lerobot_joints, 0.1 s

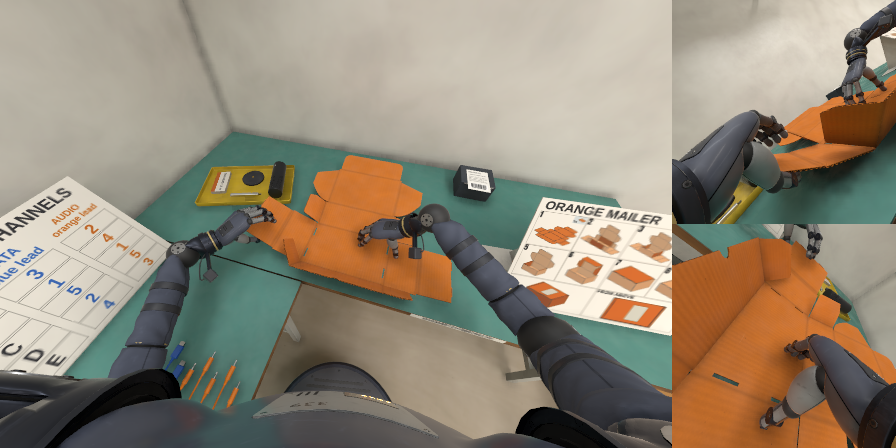R joints 31 29 -41 90 65 -66 -41, 519 -97 14, 2 3 -100, 31 95 3, 96, tips 16 -14 122, 21 104 125, 4 105 125, -12 107 122, -28 104 102. L joints -2 26 8 92 108 -54 -81, 523 252 81, 51 -55 -67, -47 48 -74, 55, tips 15 -11 124, 21 -81 125, 4 -81 126, -12 -82 122, -28 -83 109. Torso joints 726. Base. Head 5 52. Camera 123 6 631, 62 5 -78, 8 -100 0
{"right_j1.pos": 31.4, "right_j2.pos": 28.8, "right_j3.pos": -40.7, "right_j4.pos": 89.6, "right_j5.pos": 65.1, "right_j6.pos": -66.0, "right_j7.pos": -40.7, "right_grip.pos": 100, "right_thumb_x.pos": 15.6, "right_thumb_y.pos": -13.8, "right_thumb_z.pos": 122.3, "right_index_x.pos": 20.9, "right_index_y.pos": 104.0, "right_index_z.pos": 124.8, "right_middle_x.pos": 4.0, "right_middle_y.pos": 105.4, "right_middle_z.pos": 124.5, "right_ring_x.pos": -12.4, "right_ring_y.pos": 106.6, "right_ring_z.pos": 121.7, "right_little_x.pos": -28.3, "right_little_y.pos": 104.4, "right_little_z.pos": 102.2, "left_j1.pos": -1.9, "left_j2.pos": 26.4, "left_j3.pos": 8.3, "left_j4.pos": 92.1, "left_j5.pos": 107.6, "left_j6.pos": -53.7, "left_j7.pos": -81.0, "left_grip.pos": 57, "left_thumb_x.pos": 15.1, "left_thumb_y.pos": -11.3, "left_thumb_z.pos": 124.1, "left_index_x.pos": 21.1, "left_index_y.pos": -81.0, "left_index_z.pos": 125.5, "left_middle_x.pos": 4.2, "left_middle_y.pos": -81.0, "left_middle_z.pos": 125.6, "left_ring_x.pos": -12.4, "left_ring_y.pos": -81.8, "left_ring_z.pos": 121.6, "left_little_x.pos": -28.0, "left_little_y.pos": -83.3, "left_little_z.pos": 109.4, "t1.pos": 726.0, "forward.pos": 0.0, "left.pos": 0.0, "turn_left.pos": 0.0, "pan.pos": 4.6, "tilt.pos": 51.7}

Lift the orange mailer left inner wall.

{"right_j1.pos": 31.5, "right_j2.pos": 28.5, "right_j3.pos": -41.1, "right_j4.pos": 88.6, "right_j5.pos": 64.9, "right_j6.pos": -66.1, "right_j7.pos": -41.1, "right_grip.pos": 100, "right_thumb_x.pos": 14.7, "right_thumb_y.pos": -11.7, "right_thumb_z.pos": 122.8, "right_index_x.pos": 21.4, "right_index_y.pos": 105.7, "right_index_z.pos": 124.2, "right_middle_x.pos": 4.4, "right_middle_y.pos": 106.9, "right_middle_z.pos": 124.7, "right_ring_x.pos": -12.4, "right_ring_y.pos": 106.7, "right_ring_z.pos": 121.6, "right_little_x.pos": -28.3, "right_little_y.pos": 104.5, "right_little_z.pos": 102.4, "left_j1.pos": 2.7, "left_j2.pos": 30.4, "left_j3.pos": 4.9, "left_j4.pos": 90.5, "left_j5.pos": 109.6, "left_j6.pos": -60.2, "left_j7.pos": -78.1, "left_grip.pos": 56, "left_thumb_x.pos": 14.9, "left_thumb_y.pos": -13.0, "left_thumb_z.pos": 124.1, "left_index_x.pos": 21.1, "left_index_y.pos": -80.6, "left_index_z.pos": 125.5, "left_middle_x.pos": 4.2, "left_middle_y.pos": -80.7, "left_middle_z.pos": 125.6, "left_ring_x.pos": -12.3, "left_ring_y.pos": -81.4, "left_ring_z.pos": 121.6, "left_little_x.pos": -27.9, "left_little_y.pos": -82.9, "left_little_z.pos": 109.3, "t1.pos": 726.0, "forward.pos": 0.0, "left.pos": 0.0, "turn_left.pos": 0.0, "pan.pos": 4.6, "tilt.pos": 51.7}
